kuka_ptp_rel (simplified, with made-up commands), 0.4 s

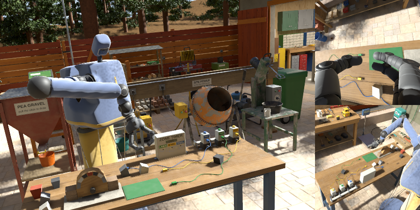R joints 110 53 -114 130 -70 -30 -66, 732 -286 242, 56 -5 -82, -55 -76 -33, 25, tips 0 -24 159, 15 23 160, -15 23 160. Torso joints 798. Base. Camera 1751 -1279 852, -65 72 -25, 75 65 -9

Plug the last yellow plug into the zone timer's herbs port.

PTP_REL {A1 -0.88, A2 -4.26, A3 0.84, A4 0.32, A5 -1.26, A6 0.33, A7 2.37}
GRIP(24.9)
SET_base({forward -0.2, left 0.0, turn_left 0.11})
